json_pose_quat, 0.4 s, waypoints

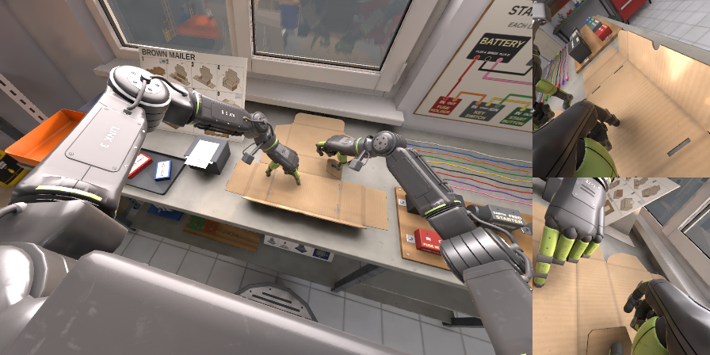R 605 -57 37, 9 16 -98, 51 84 18, 26, tips 16 18 106, 16 75 108, 6 44 75, -10 40 67, -22 39 60. L 506 73 14, 1 -2 -100, 6 100 -2, 68, tips 16 11 122, 15 -100 125, 6 -44 74, -10 -40 66, -22 -39 60. Base. Head 16 54. Camera 93 20 594, 56 16 -81, 28 -96 0
{"right": {"position": [0.605, -0.057, 0.037], "rotation": [0.023, 0.271, 0.958, 0.088], "gripper": 0.026, "thumb": [0.016, 0.018, 0.106], "index": [0.016, 0.075, 0.108], "middle": [0.006, 0.044, 0.075], "ring": [-0.010, 0.040, 0.067], "little": [-0.022, 0.039, 0.060]}, "left": {"position": [0.506, 0.073, 0.014], "rotation": [0.006, 0.032, 0.999, -0.008], "gripper": 0.068, "thumb": [0.016, 0.011, 0.122], "index": [0.015, -0.100, 0.125], "middle": [0.006, -0.044, 0.074], "ring": [-0.010, -0.040, 0.066], "little": [-0.022, -0.039, 0.060]}, "base": [0.000, 0.000, 0.000], "head": [0.280, 0.947]}

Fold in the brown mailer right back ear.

{"right": {"position": [0.607, -0.045, 0.016], "rotation": [0.020, 0.271, 0.959, 0.080], "thumb": [0.017, 0.018, 0.106], "middle": [0.006, 0.043, 0.075], "ring": [-0.010, 0.041, 0.066], "little": [-0.021, 0.039, 0.060]}, "left": {"position": [0.502, 0.075, 0.005], "rotation": [0.002, 0.033, 0.999, -0.004], "gripper": 0.054, "thumb": [0.018, 0.008, 0.123], "index": [0.017, -0.091, 0.127], "ring": [-0.010, -0.040, 0.067], "little": [-0.021, -0.040, 0.060]}}
